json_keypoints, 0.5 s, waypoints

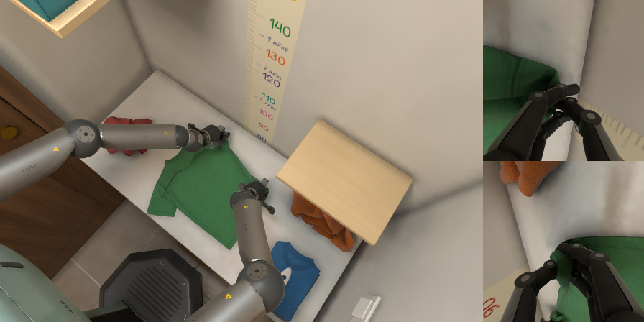R 687 -156 38, 54 0 -84, -84 1 -54, 0, tips 0 -5 143, 23 1 143, 0 12 149, -23 0 144. L 772 106 40, 63 -1 -78, 78 1 63, 0, tips 0 -9 139, 23 14 139, 0 -19 152, -23 13 139. Base. Camera 382 -284 1176, 28 21 -94, 61 -79 1
{"right": {"points": [622.7, -156.5, 139.5, 695.8, -156.1, 43.8, 678.9, -155.9, 33.0], "thumb": [0.0, -5.3, 143.4], "index": [23.0, 1.5, 143.5], "middle": [0.0, 11.9, 148.7], "ring": [-23.0, 0.3, 143.7]}, "left": {"points": [696.6, 107.4, 132.8, 780.1, 106.6, 46.0, 764.6, 106.3, 33.4], "thumb": [0.0, -8.8, 139.5], "index": [23.0, 14.0, 139.3], "middle": [0.0, -19.1, 152.2], "ring": [-23.0, 13.1, 139.2]}, "base": [0.0, 0.0, 0.000]}

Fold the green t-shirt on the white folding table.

{"right": {"points": [629.4, -157.1, 137.1, 706.9, -156.5, 44.9, 690.6, -156.4, 33.3], "thumb": [0.0, 3.3, 139.2], "index": [23.0, 1.9, 144.4], "middle": [0.0, -2.1, 143.4], "ring": [-23.0, 0.0, 144.3]}, "left": {"points": [703.3, 107.1, 128.6, 791.5, 105.8, 46.7, 776.7, 105.8, 33.2], "thumb": [0.0, -23.6, 126.9], "index": [23.0, 13.7, 139.3], "middle": [0.0, 16.8, 136.5], "ring": [-23.0, 11.3, 139.1]}, "base": [0.7, 0.0, 0.000]}
